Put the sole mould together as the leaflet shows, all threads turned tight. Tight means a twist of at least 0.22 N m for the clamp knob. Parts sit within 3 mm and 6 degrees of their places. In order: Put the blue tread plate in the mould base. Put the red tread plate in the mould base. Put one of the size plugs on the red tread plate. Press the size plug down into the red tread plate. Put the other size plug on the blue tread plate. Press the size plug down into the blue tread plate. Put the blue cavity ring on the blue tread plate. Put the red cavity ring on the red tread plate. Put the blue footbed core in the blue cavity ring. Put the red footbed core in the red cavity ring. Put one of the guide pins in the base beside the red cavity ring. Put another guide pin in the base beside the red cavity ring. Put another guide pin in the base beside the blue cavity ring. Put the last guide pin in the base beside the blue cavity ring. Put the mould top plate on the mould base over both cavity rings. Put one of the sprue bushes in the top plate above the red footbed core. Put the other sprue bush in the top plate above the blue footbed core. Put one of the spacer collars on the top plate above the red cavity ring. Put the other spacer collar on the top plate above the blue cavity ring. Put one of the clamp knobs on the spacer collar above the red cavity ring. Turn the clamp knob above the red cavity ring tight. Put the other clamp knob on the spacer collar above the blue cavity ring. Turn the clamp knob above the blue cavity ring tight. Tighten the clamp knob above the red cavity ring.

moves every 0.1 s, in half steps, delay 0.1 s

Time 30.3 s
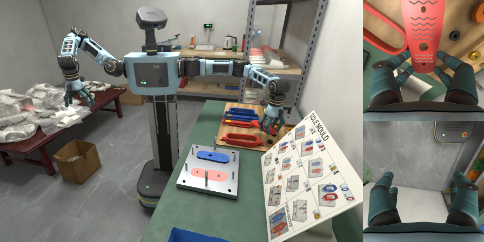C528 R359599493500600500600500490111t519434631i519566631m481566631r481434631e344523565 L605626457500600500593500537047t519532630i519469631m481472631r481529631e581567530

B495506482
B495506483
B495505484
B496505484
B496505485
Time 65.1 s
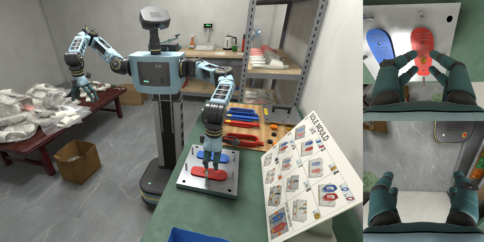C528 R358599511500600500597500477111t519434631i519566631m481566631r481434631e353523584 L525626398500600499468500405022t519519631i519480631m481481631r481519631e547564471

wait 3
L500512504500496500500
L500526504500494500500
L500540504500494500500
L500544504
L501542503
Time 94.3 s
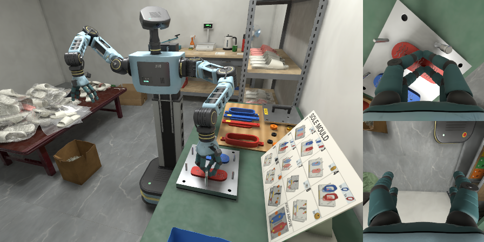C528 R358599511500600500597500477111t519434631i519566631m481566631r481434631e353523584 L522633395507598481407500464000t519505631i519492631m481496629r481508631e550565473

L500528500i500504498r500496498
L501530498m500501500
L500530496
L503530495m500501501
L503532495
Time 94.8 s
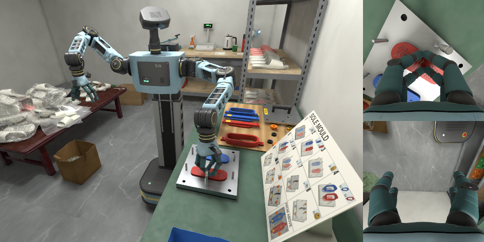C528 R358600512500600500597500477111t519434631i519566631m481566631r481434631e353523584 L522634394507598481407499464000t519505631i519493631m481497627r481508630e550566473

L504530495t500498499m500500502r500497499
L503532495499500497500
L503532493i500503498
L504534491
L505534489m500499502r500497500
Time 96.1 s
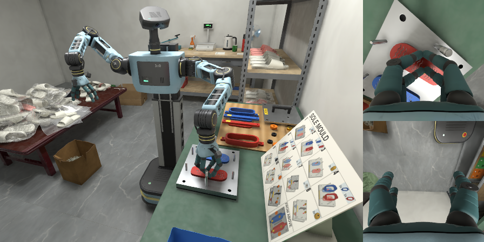C528 R357599512500600500597500477111t519434631i519566631m481566631r481434631e353523584 L522634394506598482406500465000t519505630i519492630m481496626r481508628e548566472

Lr500500501
hold
Lm500498503
hold
L503508493500500500500t500499499i500503499r500500501
L502510496498500499500t500504500i500499500m500492504r500505502
L502510501496500498500t500511501i500491501m500484505r500512503
L498500508t500515501i500486501m500479505r500515502
L498488514i500488501m500479506
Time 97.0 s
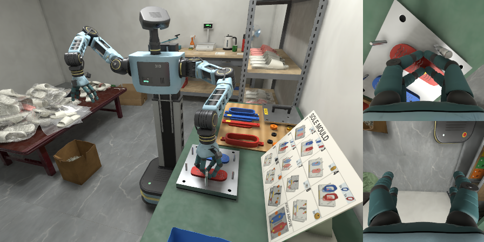C528 R358600511500600500597500477111t519434631i519566631m481566631r481434631e353523584 L522634394506598482406500465002t519509631i519491630m481496625r481512630e549566472

L499480517497500496500m500478507r500506501
L498474514t500502500i500498500m500489504r500501500
L498478510m500499501r500499500
L498488508t500499500m500503500r500498500
Lm500504499
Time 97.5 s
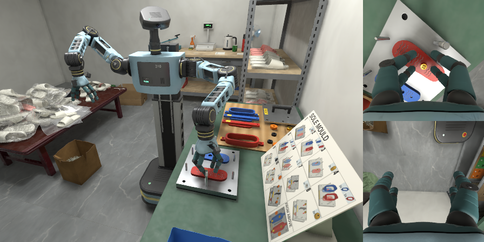C528 R358599511500600500597500477111t519434631i519566631m481566631r481434631e353523584 L521631396508598480406501465025t519521631i519479631m481475632r481523631e552564474

Lr500498500
hold
Lm500502500
Li500501500r500499500
Lm500502500r500499500
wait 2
L505478504499498502500
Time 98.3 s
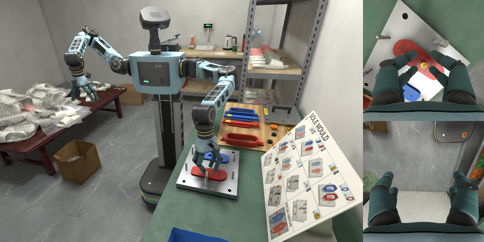C528 R358599511500600500597500477111t519434631i519566631m481566631r481434631e353523584 L521631396508598480406501465024t519520631i519480631m481480631r481520631e552564474

L515458511499494502500
L544452534500486504500
L579462562504474506500
L608478585505466509500
L624490597506460510500
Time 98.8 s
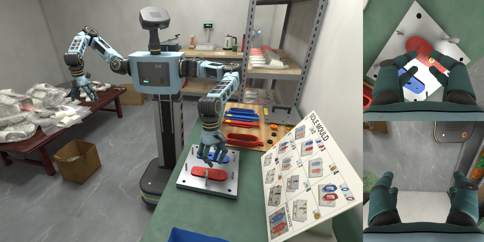C528 R358600511500600500597500477111t519434631i519566631m481566631r481434631e353523584 L528624401507598481410498457024t519520631i519480631m481480631r481520631e558562478

L632496600506456510500
L634500599506456510500
L635500598506456510500
L639502595506456510500
L640500593507454508500
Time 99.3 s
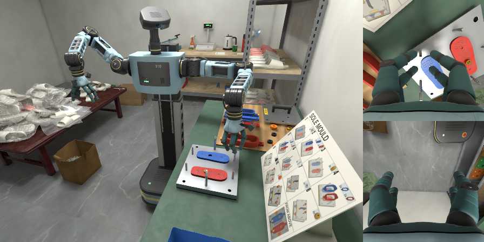C528 R358599511500600500597500477111t519434631i519566631m481566631r481434631e353523584 L551624418505599485424495435023t519520631i519480631m481480631r481520631e575564498

L643502590507454508500
L645500587507454508500
L647500581506456505500
L649500578506456505500e512514563
L650500571506456505500e508514548
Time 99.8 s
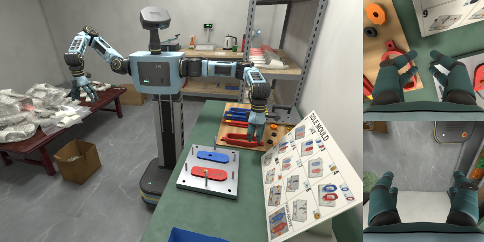C528 R358599511500600500597500477111t519434631i519566631m481566631r481434631e353523584 L582624437503600491450494414023t519520631i519480631m481480631r481520631e583567517

L652500568508454506500e504512529
L654502562509454504500e500508509
L653506560507456503500
L651510556508458502500
L635516551506462501500
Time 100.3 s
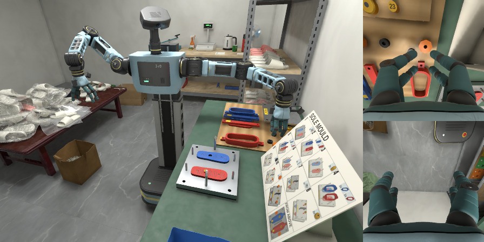C528 R358599511500600500597500477111t519434631i519566631m481566631r481434631e353523584 L613624450500600496479496402023t519520631i519480631m481480631r481520631e584569523

L614524543506468501500
L580530532504476500500
L550528520
L526520510502492496500
hold
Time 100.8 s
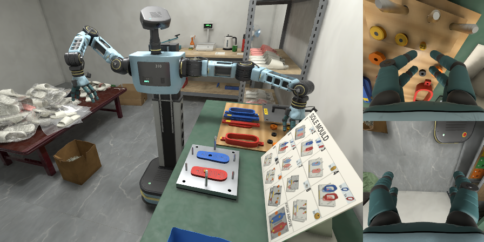C528 R358599511500600500597500477111t519434631i519566631m481566631r481434631e353523584 L631630457498600500497500400023t519520631i519480631m481480631r481520631e583568515

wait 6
L497498501
hold
hold
hold
hold
hold
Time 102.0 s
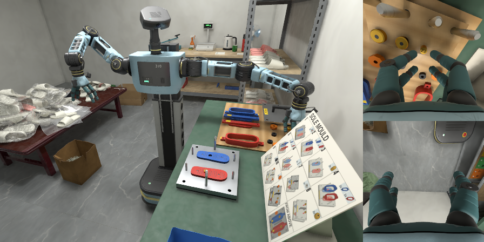C528 R358599511500600500597500477111t519434631i519566631m481566631r481434631e353523584 L632631457500600500498500400023t519520631i519480631m481480631r481520631e582568514

L496512503
L495524502
L495532502
L496530503
L498520504498500499500
hold
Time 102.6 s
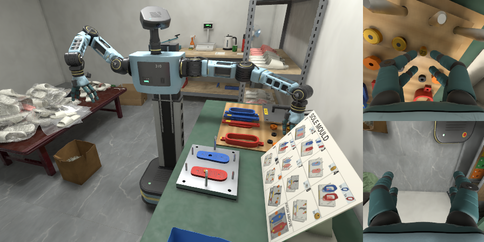C528 R358599511500600500597500477111t519434631i519566631m481566631r481434631e353523584 L632635456500600500498500400023t519520631i519480631m481480631r481520631e582568513

hold
hold
L499498502
hold
hold
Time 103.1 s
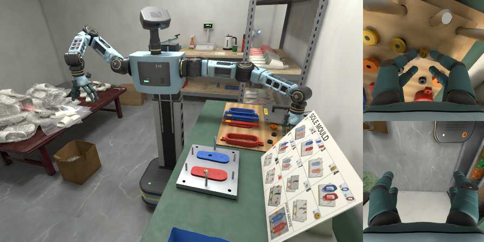C528 R358599511500600500597500477111t519434631i519566631m481566631r481434631e353523584 L632636457500600500498500400023t519520631i519480631m481480631r481520631e582568514

hold
Lt500495500i500505500m500505500r500495500
hold
Lt500494500i500505500m500505500r500495500
Lt500494500i500505500m500505500r500495500
Lt500494500i500505500m500505500r500495500
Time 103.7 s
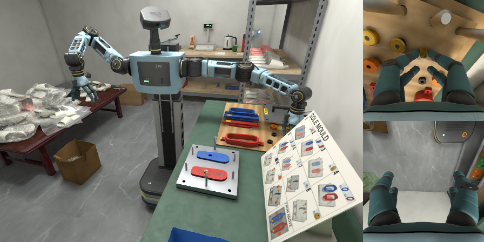C528 R358599511500600500597500477111t519434631i519566631m481566631r481434631e353523584 L632636457500600500498500400015t519515631i519484631m481485631r481516631e582568514

Lt500500499i500501500m500505500r500495500
Lm500505500r500495500
Lt500501499m500505500r500495500
Lm500505500r500495500
Li500503499m500503500r500497500
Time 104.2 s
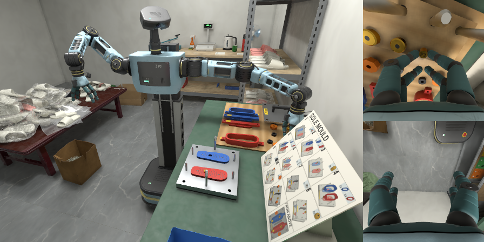C528 R358599511500600500597500477111t519434631i519566631m481566631r481434631e353523584 L632636457500600500498500400014t519515631i519485632m481491631r481509631e582568514

Lt500496498i500509497m500505497r500495497
Lt500492497i500514494m500511494r500489494
Lt500489496i500518493m500514492r500485492
Li500516493
L497484501i500516493
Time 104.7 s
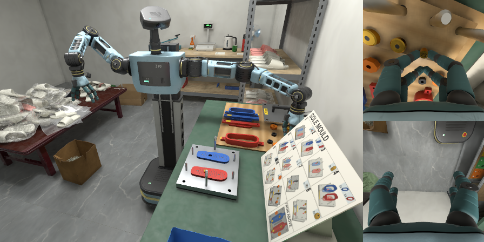C528 R358599511500600500597500477111t519434631i519566631m481566631r481434631e353523584 L632637457500600500498500400011t519514631i519487631m481494630r481506630e582568514

L497462501500502500500t500490496
L488428501500504500500
L478392500500510500500
L452374499500522500500
L419374499501536498500
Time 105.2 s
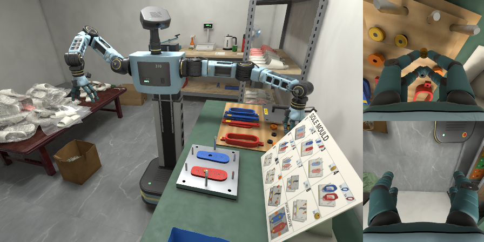C528 R358599511500600500597500477111t519434631i519566631m481566631r481434631e353523584 L630628456500600500496500400010t519514630i519487631m481495630r481506630e583568516

L384400498501552498500e508512553
L356434496501564498500e506518552
L340466492502572501500e503518539
L331486488502576501500e502510523
L329496483501578503500e500506509
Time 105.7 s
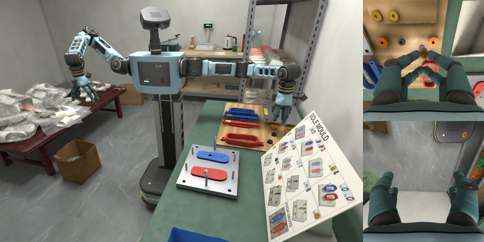C528 R358599511500600500597500477111t519434631i519566631m481566631r481434631e353523584 L609610455501600499463500407010t519514630i519487631m481495630r481506630e585569526

L327500477501580503500e499500488
L328500471501580503500
L328500465503580504500
L330500457503580504500
L334500450503580504500
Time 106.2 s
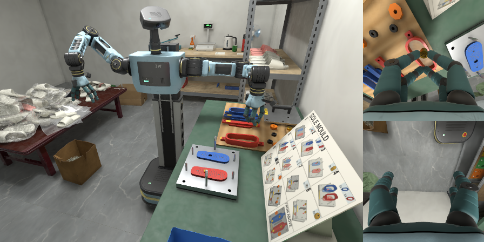C528 R358599511500600500597500477111t519434631i519566631m481566631r481434631e353523584 L576610450502600500421501439010t519514630i519487631m481495630r481506630e584569524

L334504443500580504500
L339510439500580504500
L348530439500576504500
L359560442501568503500
L385586454499556502500
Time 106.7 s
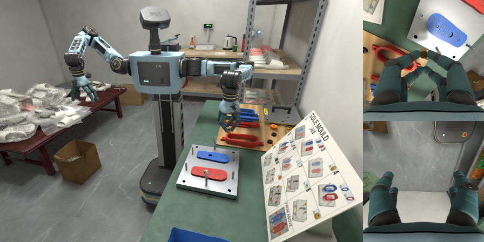C528 R358599511500600500597500477111t519434631i519566631m481566631r481434631e353523584 L545611438501600501401501487010t519514630i519487631m481495630r481506630e579564505

L418604468499540502500e462504440
L450600483498524504500e476508462
L477582493498512504500
L489554499
hold
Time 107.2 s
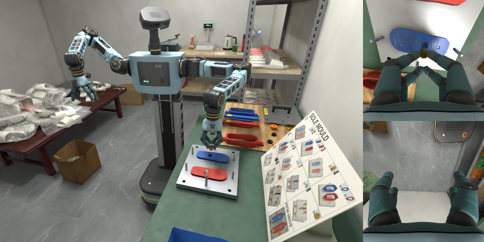C528 R358599511500600500597500477111t519434631i519566631m481566631r481434631e353523584 L529628431500600501401500514010t519514630i519487631m481495630r481506630e572564493

hold
L499504502
hold
hold
hold
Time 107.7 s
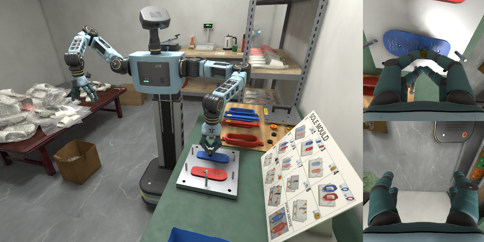C528 R358599511500600500597500477111t519434631i519566631m481566631r481434631e353523584 L528632431499600500401499515010t519514630i519487631m481495630r481506630e572565493

hold
L501498503
hold
hold
L501500503
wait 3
L500502500499500497500
L500506500
L500508500500500496500
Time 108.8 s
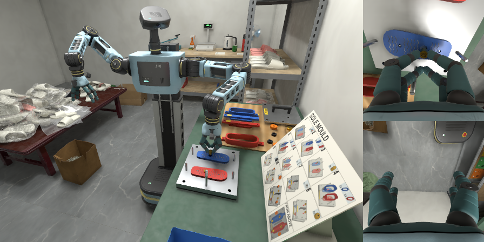C528 R358599511500600500597500477111t519434631i519566631m481566631r481434631e353523584 L528633431500600500401500515010t519514630i519487631m481495630r481506630e572565493

L499508502
L499510502
L499510502
L500512500
L500512500
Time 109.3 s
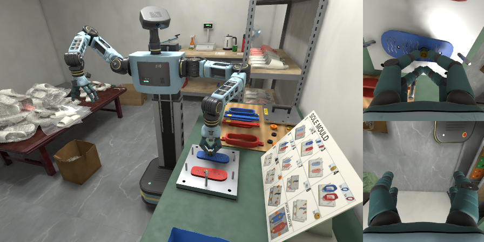C528 R358599511500600500597500477111t519434631i519566631m481566631r481434631e353523584 L528635431501600501401501515010t519514630i519487631m481495630r481506630e571565492

L501512503
L499498502
L501498503
hold
hold
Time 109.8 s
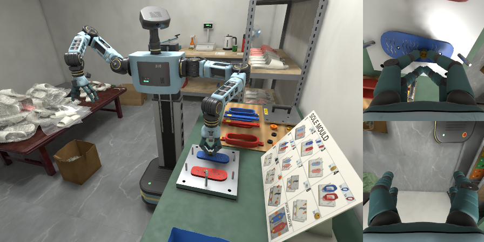C528 R358600511500600500597500477111t519434631i519566631m481566631r481434631e353523584 L528635431501600500401501515010t519513630i519487631m481495630r481506630e571565492

hold
hold
L501498503t500492497i500513495m500511495r500489495
L501496503t500497499i500505498m500504498r500496498
Lt500501500i500499500m500499500r500501500
L499494502t500503500i500497500m500497500r500503500
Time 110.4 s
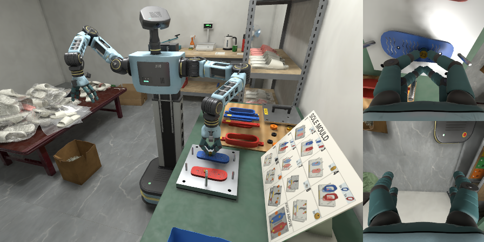C528 R358600511500600500597500477111t519434631i519566631m481566631r481434631e353523584 L528635431501600500401501515011t519514630i519486631m481494630r481506630e571565492

L499486502t500505500i500495500m500495500r500505500
L499480502t500507500i500494499m500489500r500511500
L501482503t500504501i500496500
L501488503t500501501i500498500m500492501
Lr500504500
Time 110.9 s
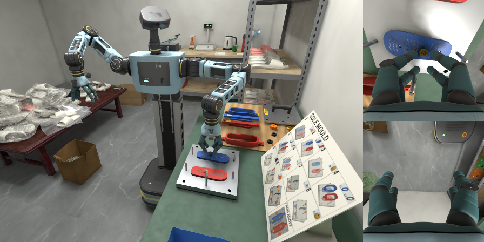C528 R358599511500600500597500477111t519434631i519566631m481566631r481434631e353523584 L528632431501600500401501515024t519521631i519480631m481484630r481516631e572565492

Lm500497501
hold
Lm500499500
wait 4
L500492500t500494500i500505500m500505500r500496501
L501486498504500500500
L502486496509500500500t500494500i500505500m500505500r500496500
L500490496515500501500t500494500i500505500m500505500r500494500
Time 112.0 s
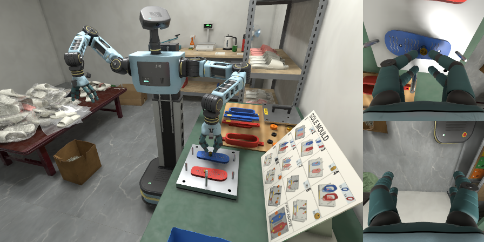C528 R358599511500600500597500477111t519434631i519566631m481566631r481434631e353523584 L528631431501600501401501515016t519516631i519483631m481484631r481517631e571565492

L500496496515500501500t500494500i500505500m500505500r500494500
L500498496513500500500t500494500i500505500m500505500
Lt500494500i500505500m500505500r500495500
Li500505500m500505500r500494500
Li500505500m500505500r500494500
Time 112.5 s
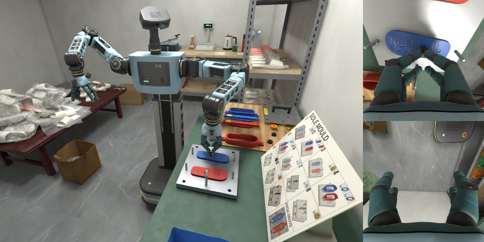C528 R358600511500600500597500477111t519434631i519566631m481566631r481434631e353523584 L528630430501600510401500515001t519507631i519490631m481490631r481510631e569564488

Lt500498499i500501499m500501499r500498499
Lt500495498i500507497m500506497r500494497
Li500506497m500506497
hold
Li500506498
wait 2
L499500502
L499504502t500497498i500505498r500496498
L501508503m500505498
L501512503
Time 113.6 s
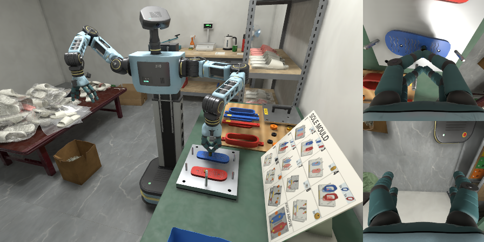C528 R358599511500600500597500477111t519434631i519566631m481566631r481434631e353523584 L528631430501599510401500515000t519504631i519492631m481493631r481506631e568564488

L501512503
L501512503m500504498
L501514503t499498499
L502498501t499495498i500510495m500509496r500491496
Lt500491495i500515492m500515492r500485492
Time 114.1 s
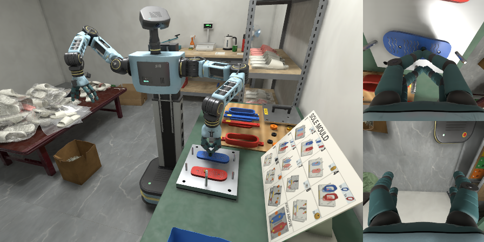C528 R358600511500600500597500477111t519434631i519566631m481566631r481434631e353523584 L528632430501600510401500515000t519504630i519492631m481493631r481506631e568565488

Lt500491495i500515492
hold
Lt500492496i500513493
Lm500513493r500487493
L501502503t500499499i500503498m500503498r500497498
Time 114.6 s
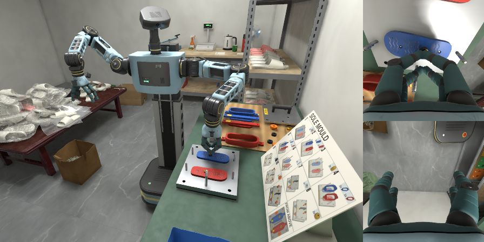C528 R358599511500600500597500477111t519434631i519566631m481566631r481434631e353523584 L529632430501599510401500515000t519504630i519493630m481494630r481505630e568565488

L501508503t500501500i500501499m500501499r500499499
L501512503i500501499m500501499
L499516502
L499520502t500498499i500504498m500504498r500496498
L501522503t500495497i500510494m500510494r500490494
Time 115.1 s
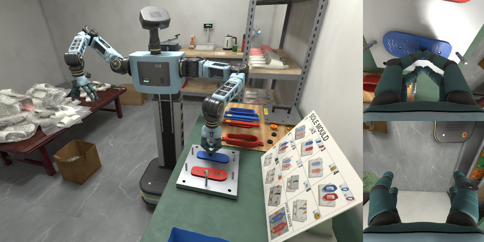C528 R358599511500600500597500477111t519434631i519566631m481566631r481434631e353523584 L528633430501600510401500515000t519505630i519492630m481493630r481507630e568565488

L504522502t500492496i500514493m500514493r500486493
L506524501t500492497
L506524501t500491497i500514494
L507524499t500491498m500514494r500486494
L507524499t500491497i500515494r500486493
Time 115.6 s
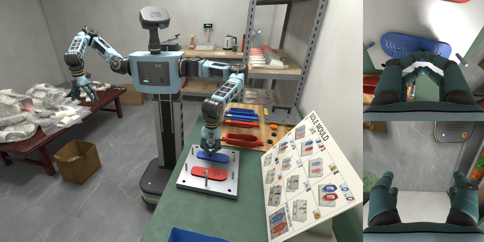C528 R357600511500600500597500477111t519434631i519566631m481566631r481434631e353523584 L528634430501600509401500515000t518503628i519492629m481494629r481505630e568566488

L508526497t501491497
L508528497t501491497
Lm500515493r500485493
L506530496i500517493
L506530496t500491498
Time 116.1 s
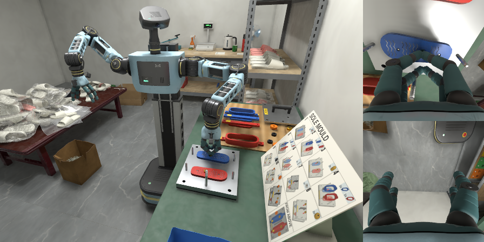C528 R357600512500600500597500477111t519434631i519566631m481566631r481434631e353523584 L528634429501600508401500515000t518501628i519491630m481495630r481505630e568566488

hold
hold
L508532497t501493497
Li500519492
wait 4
L505508498504500500500t501495499i500516494m500513494r500487494
L505508503505500498500t501505501i500506498m500502498r500498498
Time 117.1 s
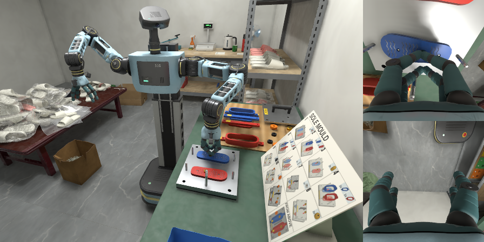C528 R357600512500600500597500477111t519434631i519566631m481566631r481434631e353523584 L528634429501600507401500515000t518501628i519491630m481495630r481505630e568566487

L504500506t501515502i500494500m500490500r500510500
L502490510505500498500t501518502i500490500m500486500r500514500
L498482513t501518503m500488501r500512501
L498476513t500514503i500493501
L498480510t500504501
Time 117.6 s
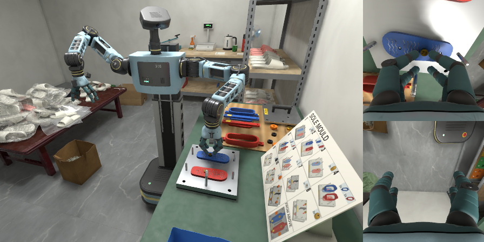C528 R358599510500600500597500477111t519434631i519566631m481566631r481434631e353523584 L528633430502599510401500515020t519519631i519483631m481483631r481517631e568566488

Lt500499500
hold
hold
hold
hold
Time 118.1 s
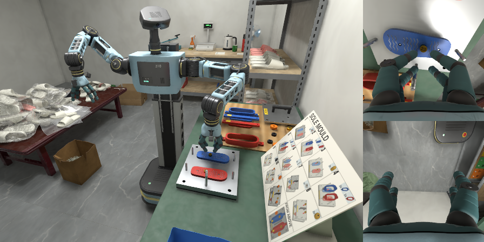C528 R358599511500600500597500477111t519434631i519566631m481566631r481434631e353523584 L528631431502599510401500515023t519520631i519481631m481481631r481519631e569565488

hold
L504504506t500495500i500505500m500505500r500495500
L505510509
L505510509501500503500t500495500i500506500m500505500r500495500
Lt500495500i500506500m500505500r500495500
Lt500495500i500505500m500505500r500495500
L501500503500500500500t500495500i500506500m500505500r500495500
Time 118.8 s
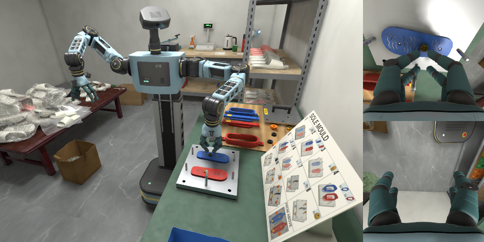C528 R358599511500600500597500477111t519434631i519566631m481566631r481434631e353523584 L529632432501599511401500515011t519514631i519487631m481486631r481514631e569565489

Lt500495500i500506500m500505500r500495500
Lt500495500i500506500m500505500r500495500
Lt500495500m500505500r500495500
Lt500497499i500504499m500503499r500497499
Lt500493497i500510495m500509496r500491496
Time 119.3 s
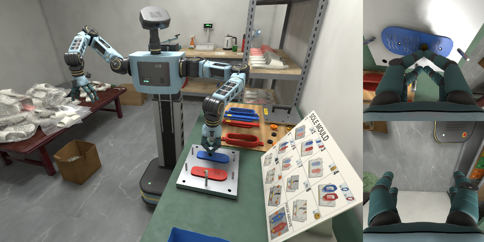C528 R358599511500600500597500477111t519434631i519566631m481566631r481434631e353523584 L529633432501599511401500515000t519507632i519493632m481493631r481507632e569565489

Lt500495498i500508497m500506497r500493497
Li500507497
Lm500505498r500494498
L499500502
L499504502t500497498r500495498
L499508502i500506497
L500508500498500499500m500505498
L500506500
Lt500495498i500508496m500507497r500492496
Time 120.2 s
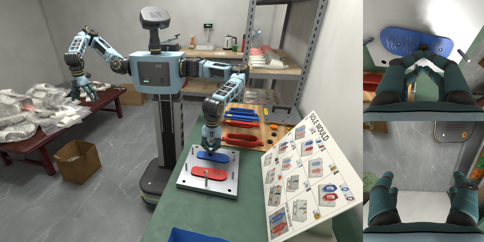C528 R358599511500600500597500477111t519434631i519566631m481566631r481434631e353523584 L529633432501599511401500515000t519506631i519494631m481494631r481506631e569566489

Lt500491496i500515493m500513494r500487493
Lt500489495i500518491m500516492r500484491
Lm500517492r500484492
Li500518491
L499504502
L499510502
L500516500
L502520501
L502522501
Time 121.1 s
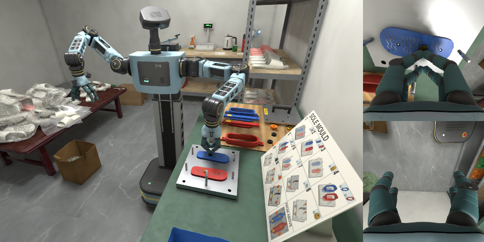C528 R358599511500600500597500477111t519434631i519566631m481566631r481434631e353523584 L529634432502600509401500515000t519505630i519494631m481495631r481506631e569566489

L502524501
L502526501
L502528501
L504528502
L504528502
